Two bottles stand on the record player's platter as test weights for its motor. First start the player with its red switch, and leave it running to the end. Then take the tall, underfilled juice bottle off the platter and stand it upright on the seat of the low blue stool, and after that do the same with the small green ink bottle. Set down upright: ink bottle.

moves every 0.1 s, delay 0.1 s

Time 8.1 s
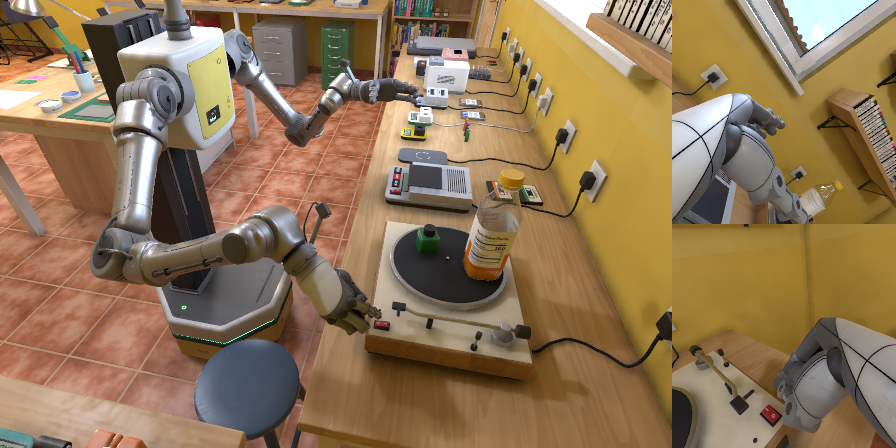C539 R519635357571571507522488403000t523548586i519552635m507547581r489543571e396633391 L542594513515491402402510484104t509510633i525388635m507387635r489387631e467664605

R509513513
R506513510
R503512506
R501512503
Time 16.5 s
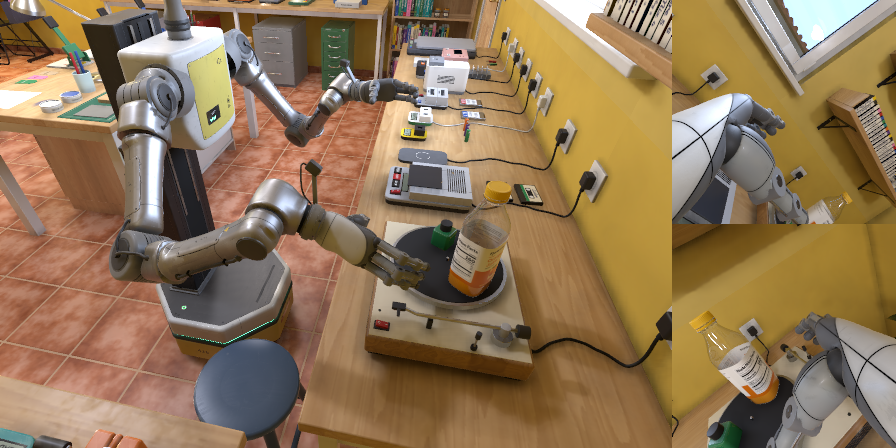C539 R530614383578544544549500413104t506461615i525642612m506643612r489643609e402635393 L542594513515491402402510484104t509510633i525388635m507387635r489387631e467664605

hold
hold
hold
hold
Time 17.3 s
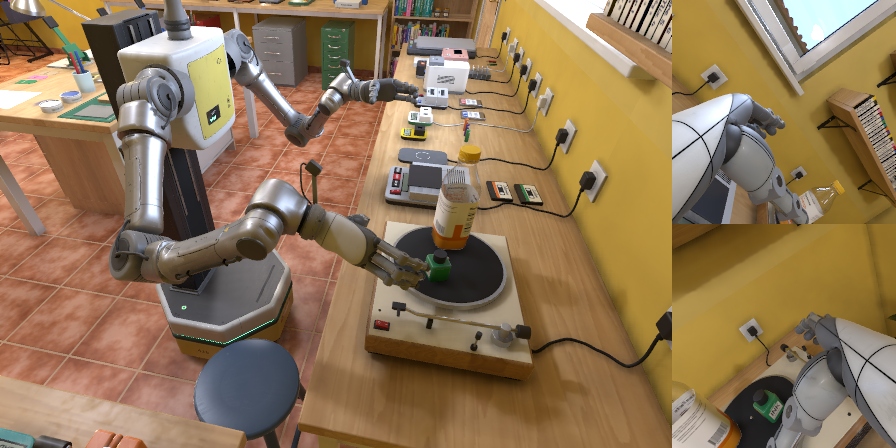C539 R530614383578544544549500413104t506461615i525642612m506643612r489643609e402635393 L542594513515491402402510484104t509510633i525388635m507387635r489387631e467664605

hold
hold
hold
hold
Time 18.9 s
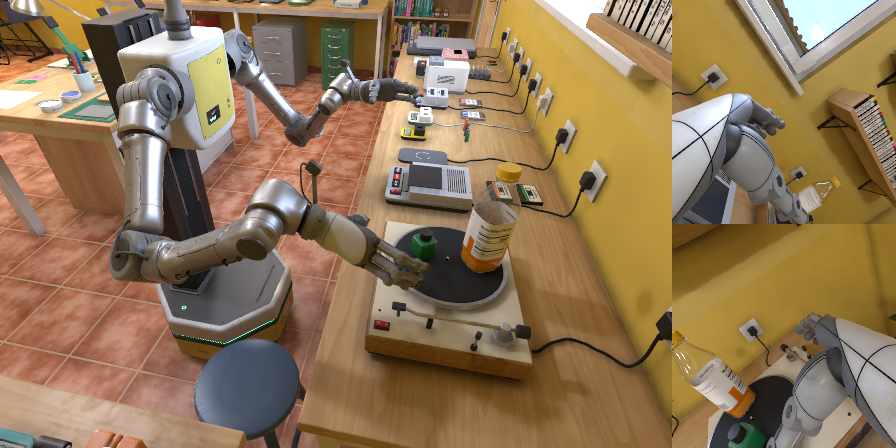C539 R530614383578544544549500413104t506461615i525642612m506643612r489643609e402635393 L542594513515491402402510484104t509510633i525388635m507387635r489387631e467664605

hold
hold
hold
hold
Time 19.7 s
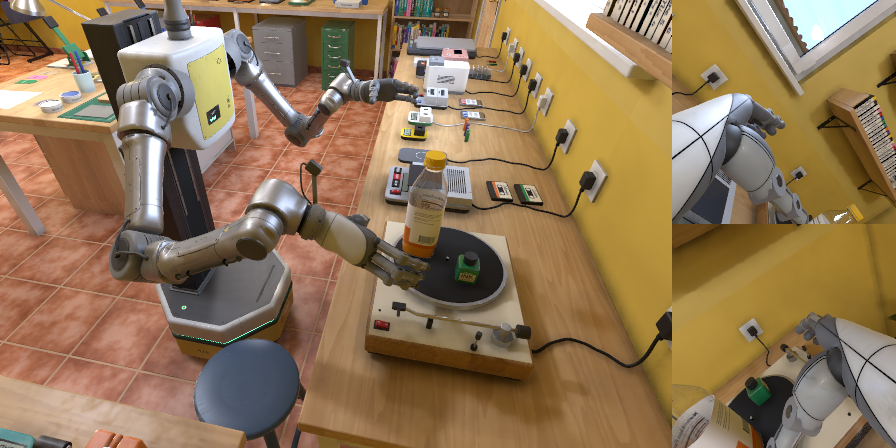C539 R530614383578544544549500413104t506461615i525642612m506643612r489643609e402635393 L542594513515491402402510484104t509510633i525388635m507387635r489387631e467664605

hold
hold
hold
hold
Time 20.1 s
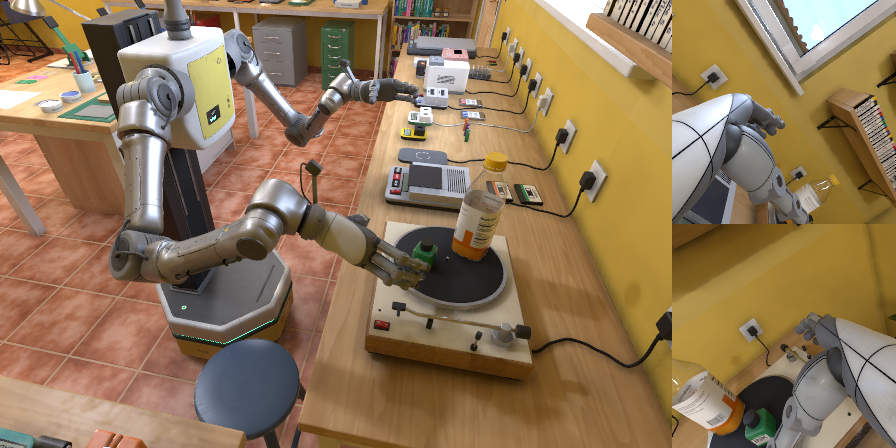C539 R530614383578544544549500413104t506461615i525642612m506643612r489643609e402635393 L542594513515491402402510484104t509510633i525388635m507387635r489387631e467664605

hold
hold
hold
hold
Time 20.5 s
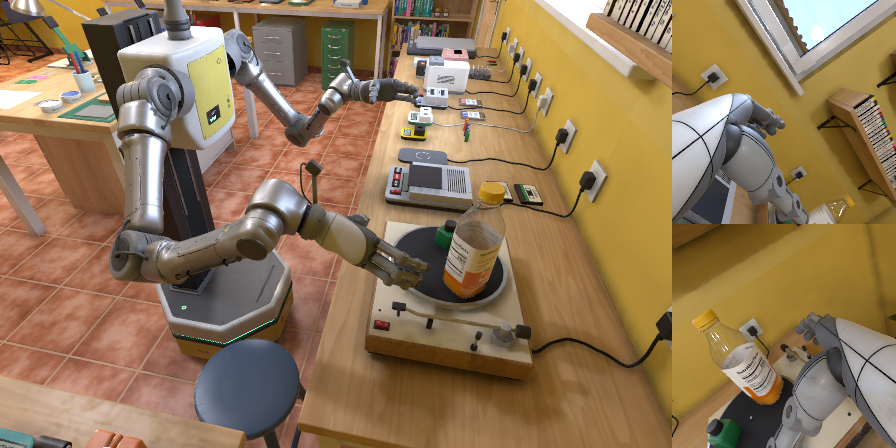C539 R530614383578544544549500413104t506461615i525642612m506643612r489643609e402635393 L542594513515491402402510484104t509510633i525388635m507387635r489387631e467664605

hold
hold
hold
R500499502t500501500i500498502m500498502r500497503
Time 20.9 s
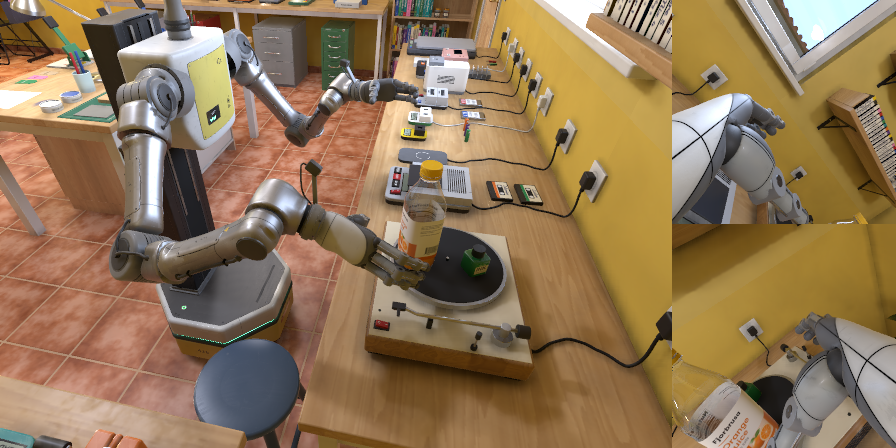C539 R530614383578544544549500413104t506461615i525642612m506643612r489643609e402635393 L542594513515491402402510484104t509510633i525388635m507387635r489387631e467664605

R501499503t500504503i500495506m500495506r500493506
Rt501508505i500492508m500491508r500490508
R500498502t501508508i500490509m500490509r500489509
Rt501511509i500489509m500489509r500489509
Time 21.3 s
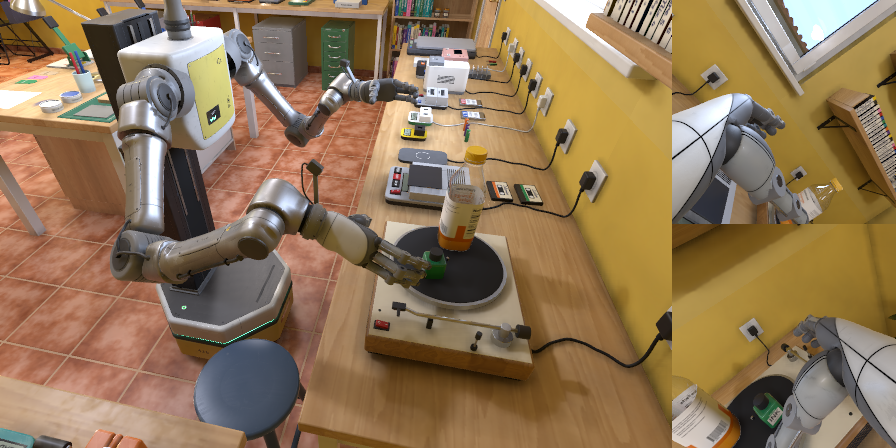C539 R530614383578544544549500413104t506466618i525636618m506636619r489635616e403635393 L542594513515491402402510484104t509510633i525388635m507387635r489387631e467664605

Rt501512507i500489509m500489509r500489509
Rt501511505i500489508m500489508r500489508
Ri500489507m500489507r500489507
Ri500489506m500489506r500489505
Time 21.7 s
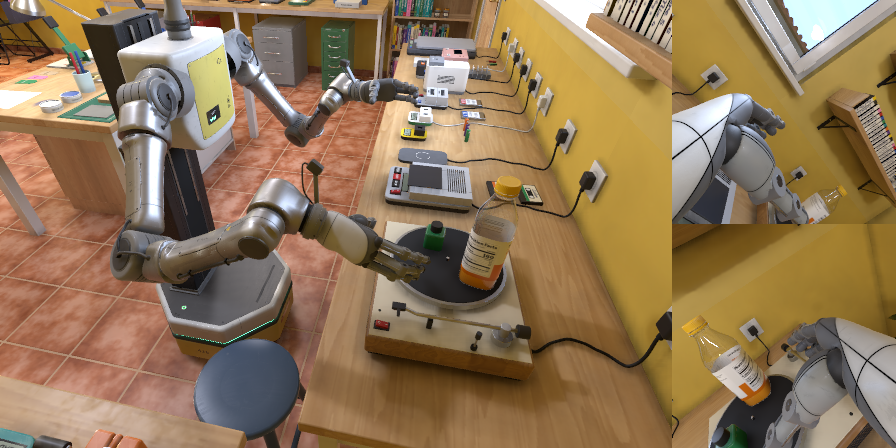C539 R530614383578544544549500413104t508480628i525622630m506622630r489621627e403635393 L542594513515491402402510484104t509510633i525388635m507387635r489387631e467664605

Rt500502500i500489505m500489504r500494503
Rt500503501i500494503m500495502r500496501
Rt501506503i500497501m500496500r499496501
Rt501508504i500497500m500498500
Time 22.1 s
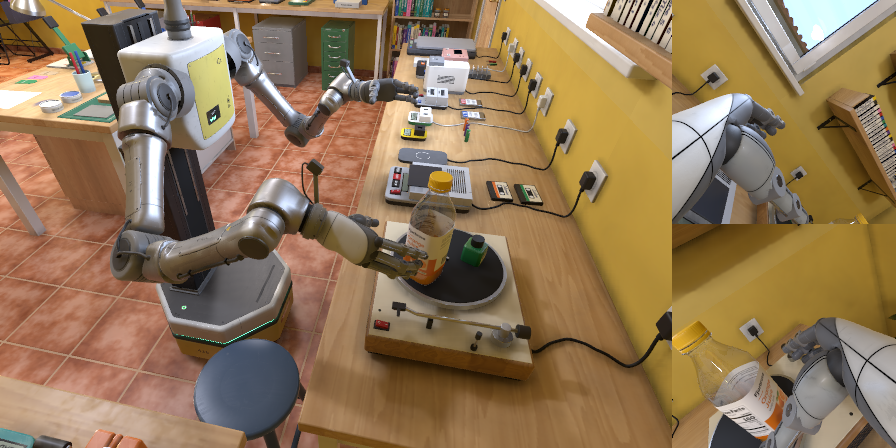C539 R530614383578544544549500413104t508485630i525611635m506611635r489612631e403635393 L542594513515491402402510484104t509510633i525388635m507387635r489387631e467664605

Rt501505502r500498500
Rt500504502
Rt500503501
hold
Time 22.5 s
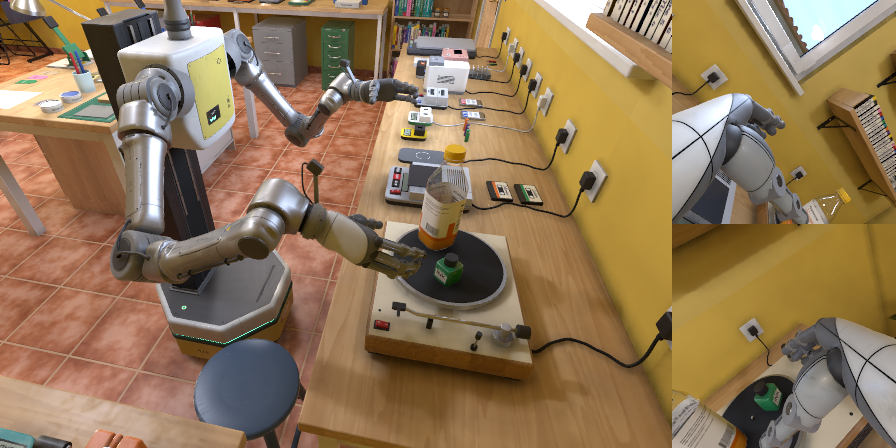C539 R530614383578544544549500413101t509492633i525608635m506609635r489609631e403635393 L542594513515491402402510484104t509510633i525388635m507387635r489387631e467664605

Rt500502500
hold
hold
hold
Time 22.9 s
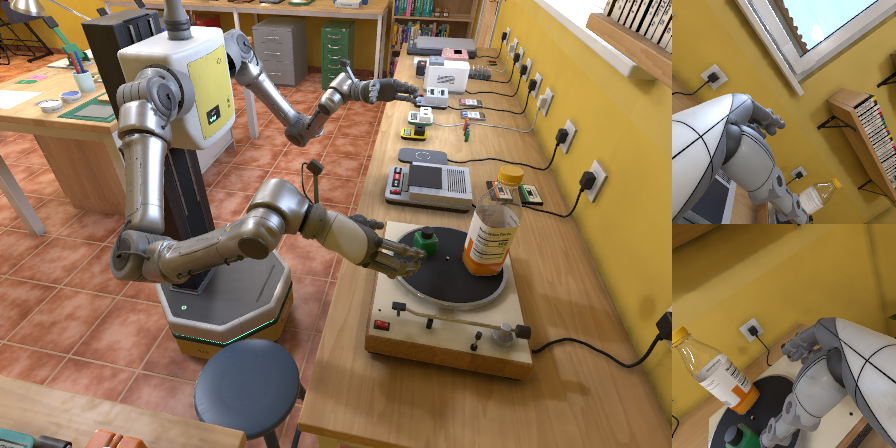C539 R530614383578544544549500413099t509494634i525608635m506609635r489609631e403635393 L542594513515491402402510484104t509510633i525388635m507387635r489387631e467664605

hold
hold
hold
hold
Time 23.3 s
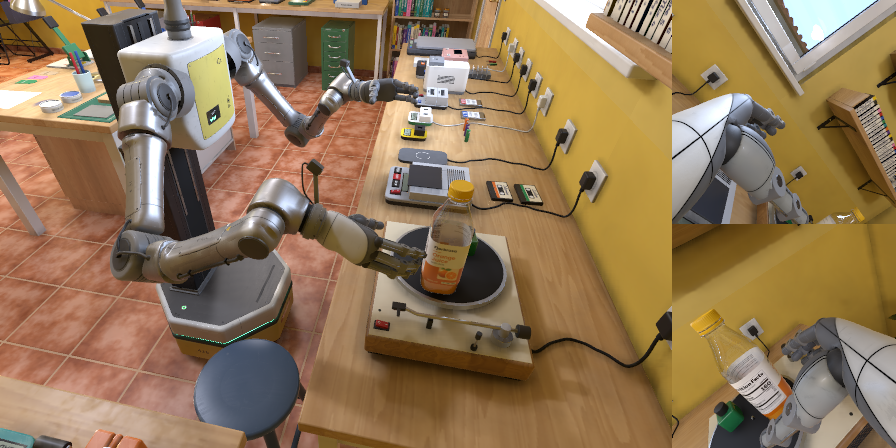C539 R530614383578544544549500413099t509494633i525608635m506609635r489609631e403635393 L542594513515491402402510484104t509510633i525388635m507387635r489387631e467664605

hold
hold
hold
hold
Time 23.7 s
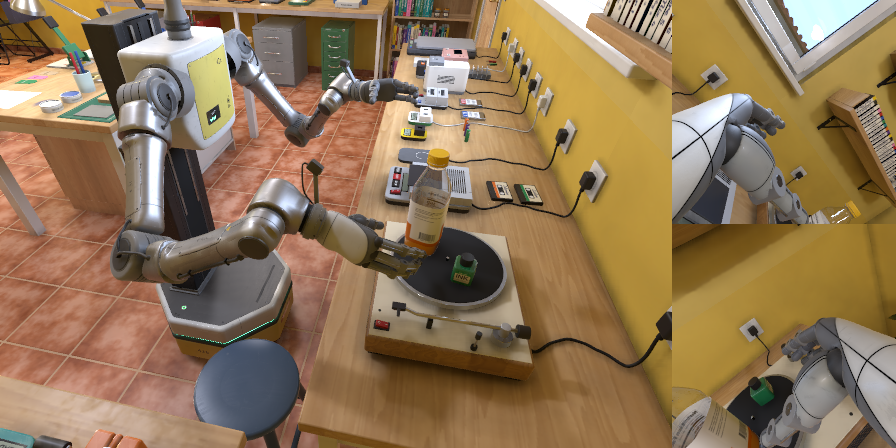C539 R530614383578544544549500413099t509494633i525608635m506609635r489609631e403635393 L542594513515491402402510484104t509510633i525388635m507387635r489387631e467664605

hold
hold
hold
hold
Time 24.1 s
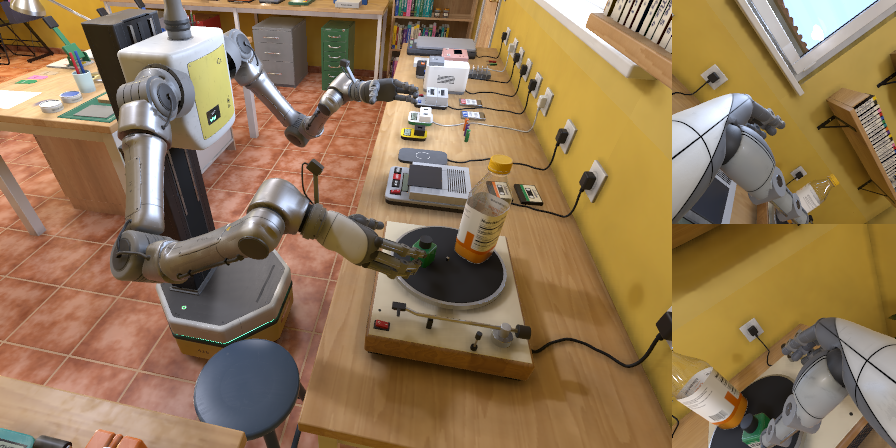C539 R530614383578544544549500413099t509494633i525608635m506609635r489609631e403635393 L542594513515491402402510484104t509510633i525388635m507387635r489387631e467664605

hold
hold
hold
hold
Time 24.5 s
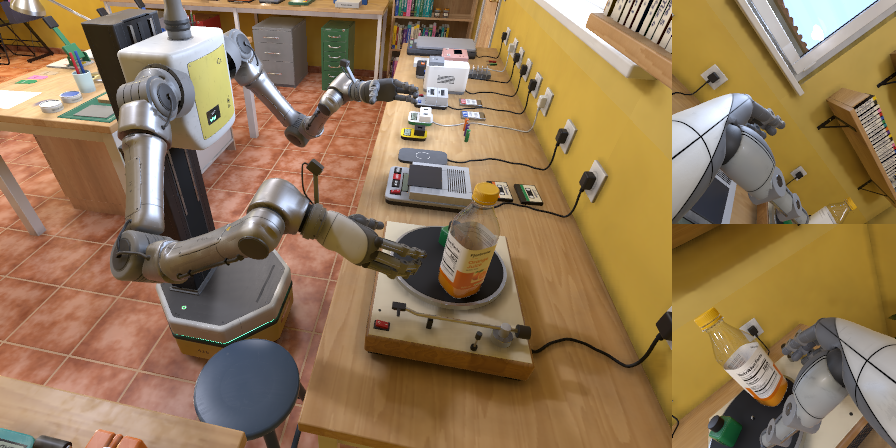C539 R530614383578544544549500413099t509494633i525608635m506609635r489609631e403635393 L542594513515491402402510484104t509510633i525388635m507387635r489387631e467664605

hold
hold
hold
hold
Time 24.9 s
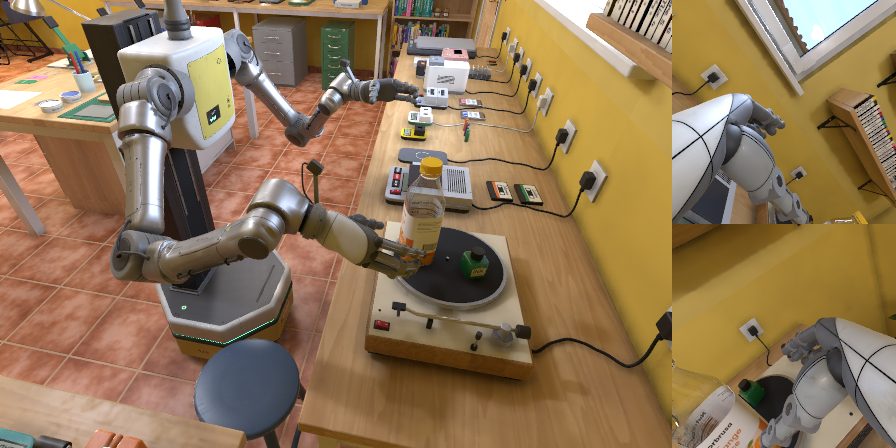C539 R530614383578544544549500413099t509494633i525608635m506609635r489609631e403635393 L542594513515491402402510484104t509510633i525388635m507387635r489387631e467664605

hold
hold
hold
hold
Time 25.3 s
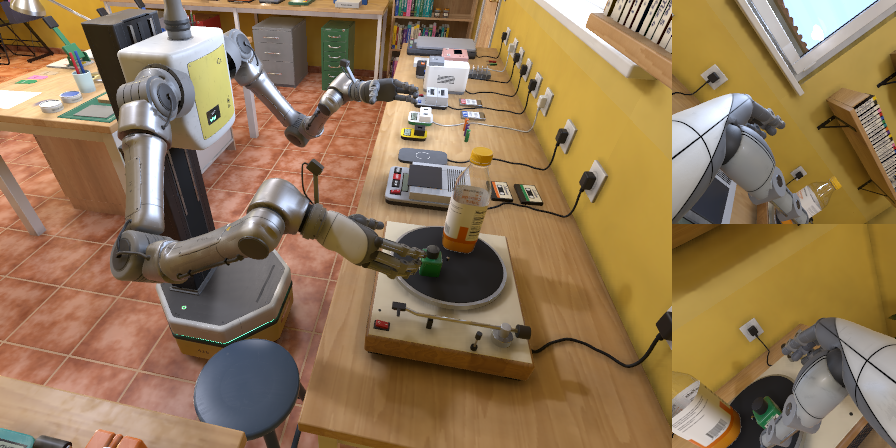C539 R530614383578544544549500413099t509494633i525608635m506609635r489609631e403635393 L542594513515491402402510484104t509510633i525388635m507387635r489387631e467664605

hold
hold
hold
hold
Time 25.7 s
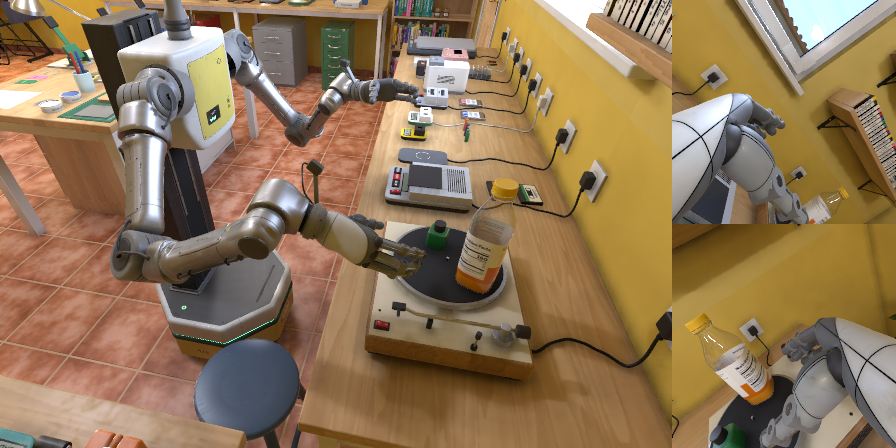C539 R530614383578544544549500413099t509494633i525608635m506609635r489609631e403635393 L542594513515491402402510484104t509510633i525388635m507387635r489387631e467664605

hold
hold
hold
hold
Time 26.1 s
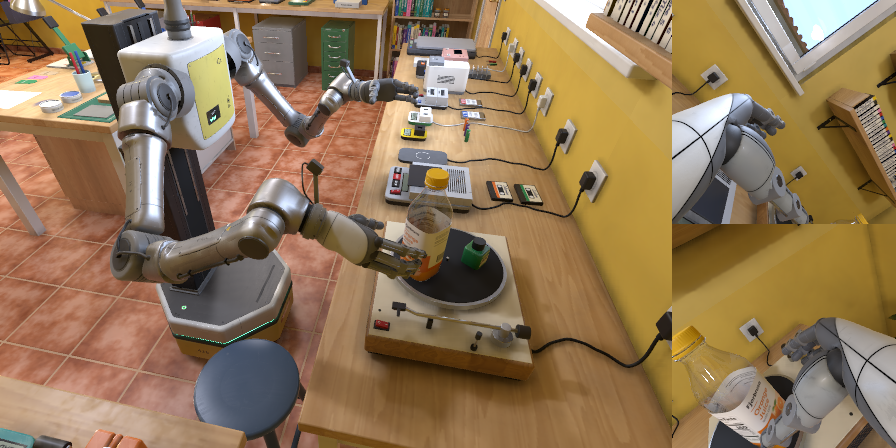C539 R530614383578544544549500413099t509494633i525608635m506609635r489609631e403635393 L542594513515491402402510484104t509510633i525388635m507387635r489387631e467664605

hold
hold
hold
hold
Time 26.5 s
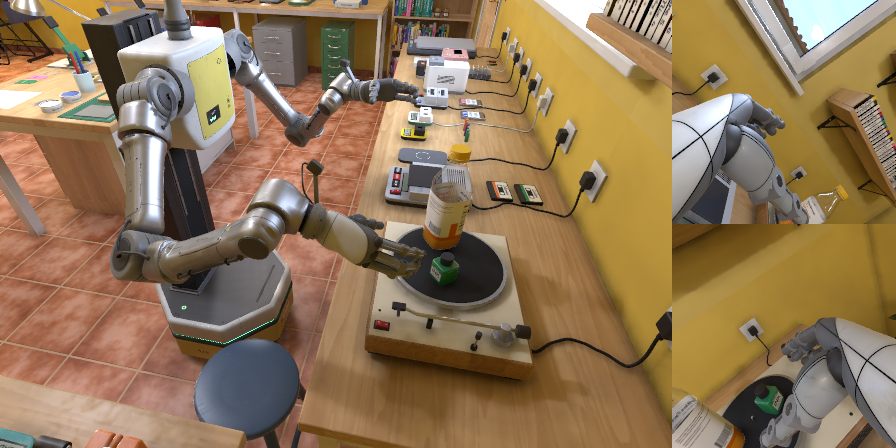C539 R530614383578544544549500413099t509494633i525608635m506609635r489609631e403635393 L542594513515491402402510484104t509510633i525388635m507387635r489387631e467664605

hold
hold
hold
hold
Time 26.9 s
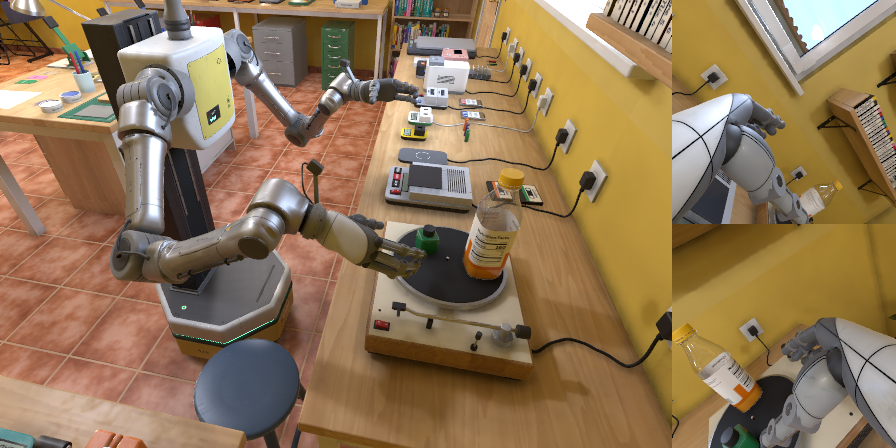C539 R530614383578544544549500413099t509494633i525608635m506609635r489609631e403635393 L542594513515491402402510484104t509510633i525388635m507387635r489387631e467664605

hold
hold
hold
hold
